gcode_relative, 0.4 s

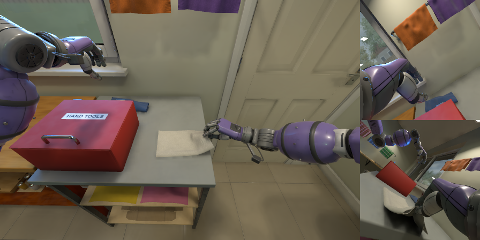R 550 -113 911, 34 66 -67, 20 64 74, 0, tips 15 38 125, 21 51 126, 3 52 126, -13 47 121. L 589 255 1173, 50 0 -86, -86 1 -50, 35, tips 15 -22 125, 21 -71 126, 4 -72 125, -13 -72 122. Base. Head 0 42. Camera 161 0 1344, 74 0 -67, 0 -100 0

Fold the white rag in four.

T1 G91 G1 X-1.1 Y31.4 Z20.0 A-11.0 B-0.4 C0.2 S0.0
T1 M100 (thumb) 0.4 2.4 -1.3
T1 M100 (index) -0.3 -0.9 -0.9
